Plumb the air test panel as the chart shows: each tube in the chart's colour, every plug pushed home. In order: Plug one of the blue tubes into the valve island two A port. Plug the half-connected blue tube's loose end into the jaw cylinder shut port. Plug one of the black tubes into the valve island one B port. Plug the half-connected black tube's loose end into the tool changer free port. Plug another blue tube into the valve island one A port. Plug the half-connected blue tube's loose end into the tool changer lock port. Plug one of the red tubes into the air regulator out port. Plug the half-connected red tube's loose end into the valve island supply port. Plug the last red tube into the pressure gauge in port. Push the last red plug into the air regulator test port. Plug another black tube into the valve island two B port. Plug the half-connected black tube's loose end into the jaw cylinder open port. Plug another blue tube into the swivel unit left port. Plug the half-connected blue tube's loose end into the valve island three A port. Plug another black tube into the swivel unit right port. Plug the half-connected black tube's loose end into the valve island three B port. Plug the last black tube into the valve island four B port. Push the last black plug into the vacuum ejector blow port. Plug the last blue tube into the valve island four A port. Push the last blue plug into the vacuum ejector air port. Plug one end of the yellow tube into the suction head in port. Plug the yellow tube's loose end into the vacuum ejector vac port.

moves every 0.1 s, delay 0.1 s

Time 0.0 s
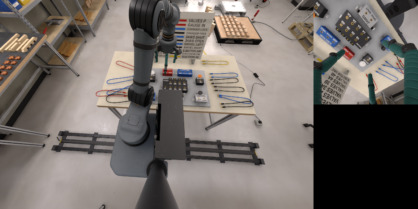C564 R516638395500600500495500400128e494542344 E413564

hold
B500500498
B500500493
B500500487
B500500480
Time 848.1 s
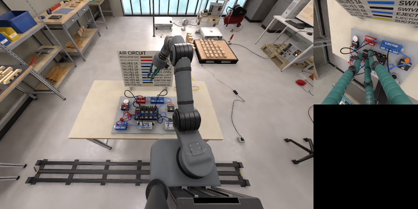C557 R486650412453588495546530584024e528568360 E500557

R496501504512486502500
R495501505512486502500
R495502505512487502500
R496502504512487503500
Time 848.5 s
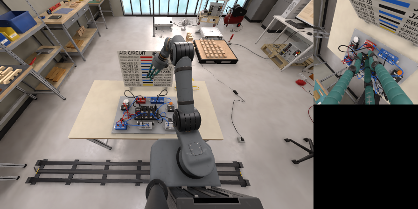C557 R484650414451587500529516594024e528566359 E500557

R496501504512486503500
R496500504512486502500
R496501504512487502500
R495501503512487503500
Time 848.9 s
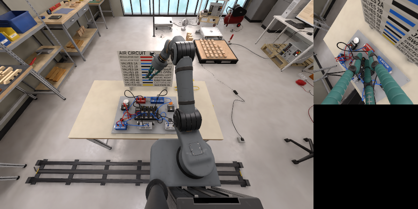C557 R482651416447585505505497600024e529565358 E500557

R495501503512486503500
R496501504512486502500
R496502504512486502500
R495502503512486503500
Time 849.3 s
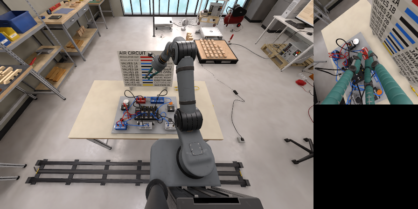C557 R480651418443582509487481597024e530565359 E500557

R496502503512486503500
R497501504512487503500
R496501504512487503500
R495501503512486502500
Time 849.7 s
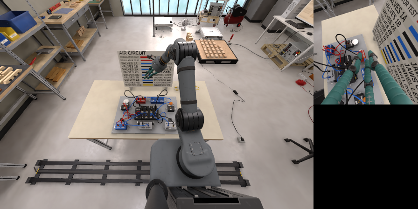C557 R479652419438578511469463588024e532566360 E500557

R496501503512486502500
R496501504512486503500
R496502503512486503500
R496502503512487502500
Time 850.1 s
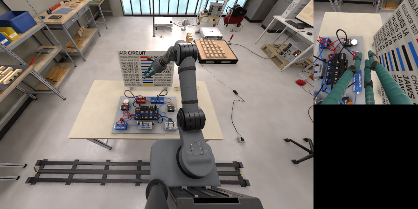C557 R477653420433573511453447571024e533569362 E500557

R496501504512487503500
R495502503512486503500
R497502504512486502500
R497503503512487502500
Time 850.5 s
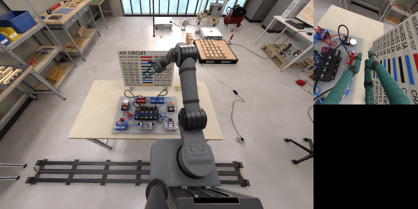C557 R474654422428568509442433546024e535574365 E500557

R497507503511488503500
R497513502509489503500
R498523502507492501500
R498532502505496501500
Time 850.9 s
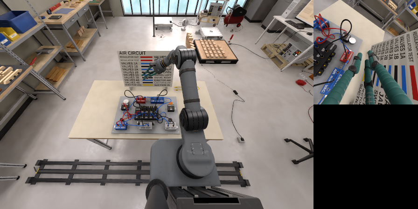C557 R473657423424565506438426526024e536579368 E500557

R499541501502498501500
R500546500
R501548500
R500548500
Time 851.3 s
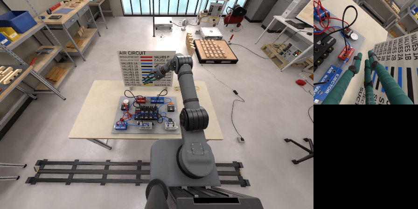C557 R473673423423564504438424520024e536592373 E500557

R500545500
R500541501
R501533501
R500526500
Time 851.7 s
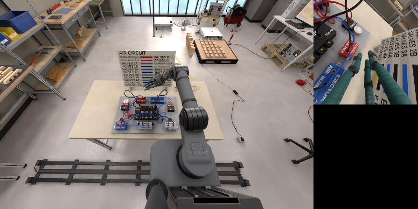C557 R473695423423564504438424520024e535611375 E500557

R500517501
R500510501
R501505501
hold
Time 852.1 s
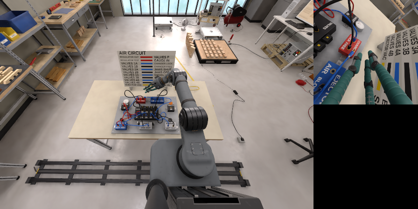C557 R473701423423564505438424520024e535616375 E500557

hold
hold
R499501498
R499502495500500501500
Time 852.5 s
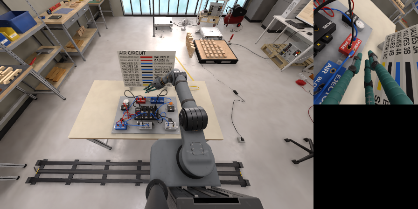C557 R473702423423564505438424520024e535616375 E500557

R499504490501500502500
R499506487501500503500
R499508484500499504500
R498509484500499504500
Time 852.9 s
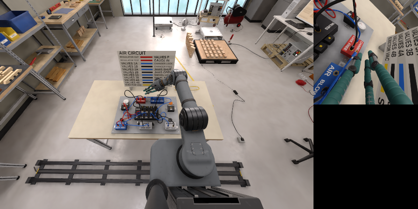C557 R472704420422562506440422520024e535615375 E500557

R499510487500500503500
R499512490500500502500
R500512494
R500512497500499501500
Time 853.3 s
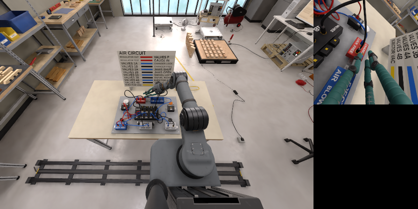C557 R472708414419558505444420519024e536618375 E500557

R500511498
R501509499
R500505500
R500503500
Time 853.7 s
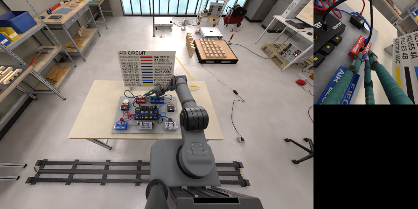C557 R472713413418557505444419519024e537623374 E500557

hold
hold
R500501500500501500476
hold
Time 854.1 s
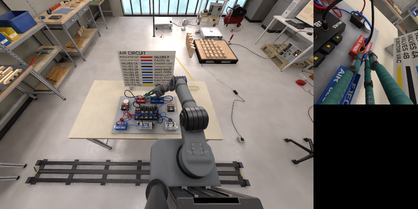C557 R472713413418558505444419519024e537624374 E500557

R499500500
hold
hold
hold
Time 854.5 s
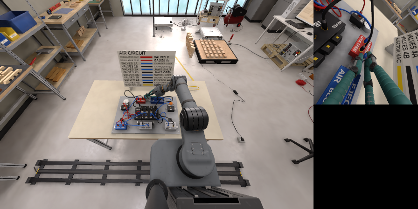C557 R472713413419558505444419519016e536623374 E500557

R500500500
hold
hold
hold
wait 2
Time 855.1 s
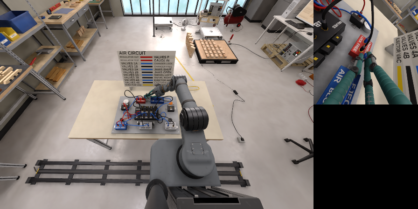C557 R472713413419558505444419519015e536623374 E500557

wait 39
R500497500
R500493501
R499487501
R499481501
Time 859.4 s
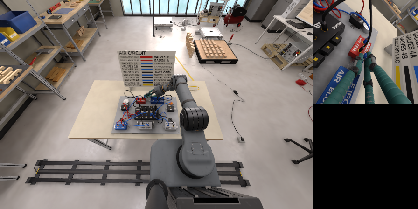C557 R472711413418558505444419519015e537622375 E500557

R500477500
R500477500
R500482500500499500500
R500488500
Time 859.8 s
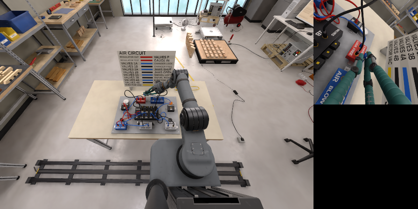C557 R472701413419558506444419519015e536610376 E500557

hold
hold
R500500501
hold
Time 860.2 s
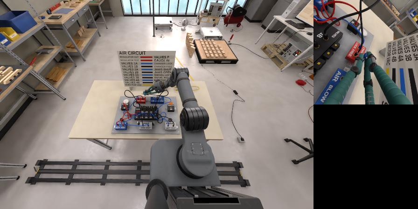C557 R472700413419558505444419519015e536609375 E500557

hold
hold
hold
R500495500
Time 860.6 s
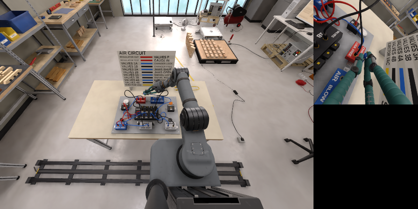C557 R472700413419558505444419519015e536609375 E500557

R500488500
R500479500
R500470499
R500462499
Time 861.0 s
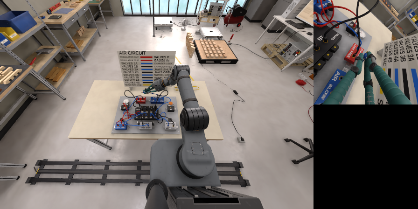C557 R472691413419558506444419519015e537601375 E500557

R500457500
R499455500
R499455499
R499455499
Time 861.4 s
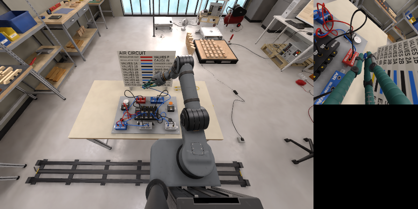C557 R472674414419558506444419519015e537589372 E500557

R500455500
R500457500499500500500
R500461500499501500500
R500469499498504498500
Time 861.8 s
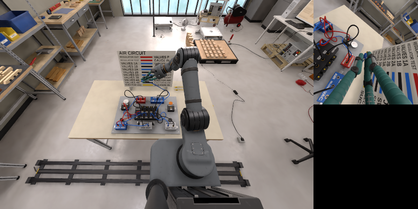C557 R472655413419558506444420520015e538575366 E500557

R501478499496508496500
R502487499494511495500
R503495499493513494500
R503499499493515492500
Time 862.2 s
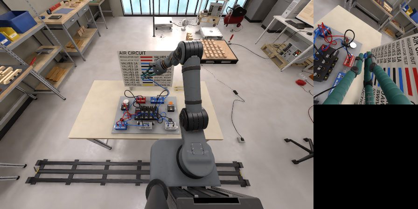C557 R473647413424564513443425533015e536564359 E500557

R504500499493515492500
R504499499493515492500
R504499499493515492500
R503500499493516491500
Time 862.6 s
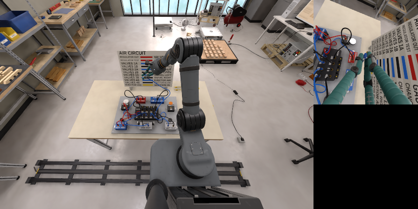C557 R475647413436573522445436553015e532557352 E500557

R503501499492516491500
R503500499492515492500
R504500500493515492500
R504500499493516492500
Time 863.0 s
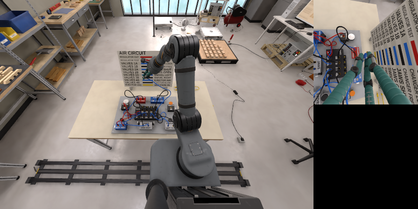C557 R477647412452584526454451574015e524553345 E500557

R504500499493516491500
R503500499492515491500
R503501499492516492500
R504501499492516492500
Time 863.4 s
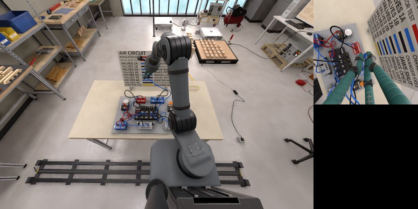C557 R478646412467591526466463586015e518552343 E500557

R505501499492516492500
R505501499492516492500
R504501499492515493500
R504501500492515496500
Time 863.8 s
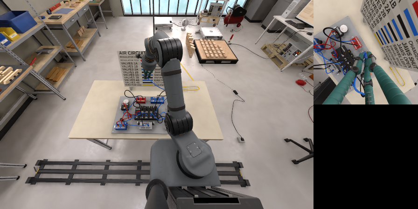C557 R480646412483596521484476596015e511555343 E500557

R505501500491516499500
R506501500490516501500
R506501500490515503500
R506501499491515504500
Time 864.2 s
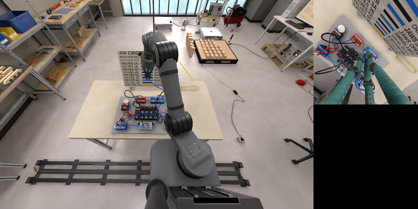C557 R482647412488599511507490599015e509560348 E500557

R506501499491515505500
R505500499490515505500
R506501499490516505500
R505502499490516504500
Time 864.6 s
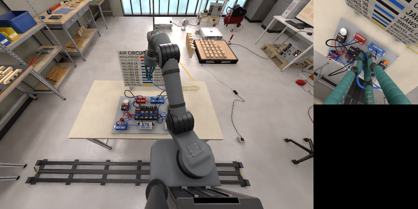C557 R484647411483598500530505595015e512565354 E500557

R506501499490515504500
R505501499490515505500
R506501499491515505500
R506501499491515504500
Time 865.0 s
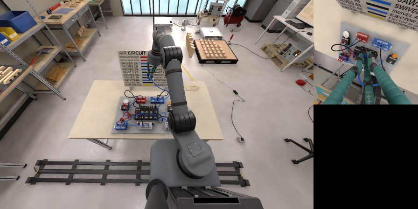C557 R487648411474596489552523582015e518572361 E500557

R506501498490516504500
R506502498490516505500
R506501498490515505500
R506501498490515504500
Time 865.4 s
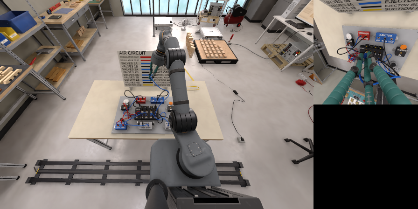C557 R490648410466593484566536566015e522575364 E500557

R505502498491515504500
R505506498492514504500
R504511498493512503500
R503520499494509502500
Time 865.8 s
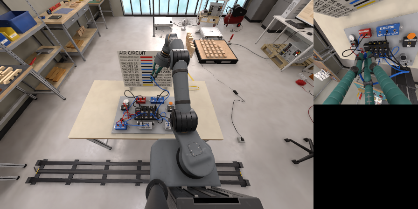C557 R492651409456587480577549542015e528578366 E500557

R502529499496505502500
R501538499498503501500
R500543500500501500500
R500544501
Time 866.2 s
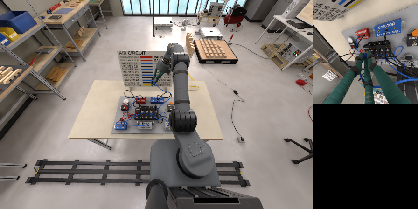C557 R492664409453585478578552536015e529583368 E500557

R500544501
R500544501
R500544500
R500542500
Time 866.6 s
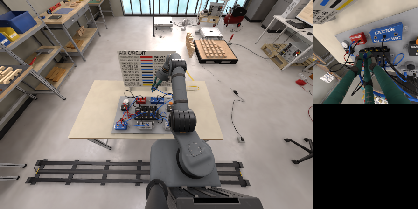C557 R492683409453586478577552536015e529594371 E500557

R500538500
R500531501
R501525501
R500518501
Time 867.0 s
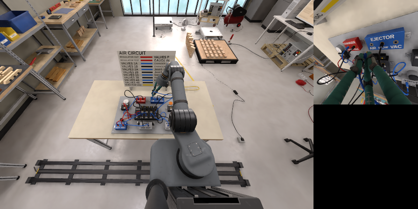C557 R492699409453586478578552536015e529606373 E500557

R500511501
hold
hold
hold
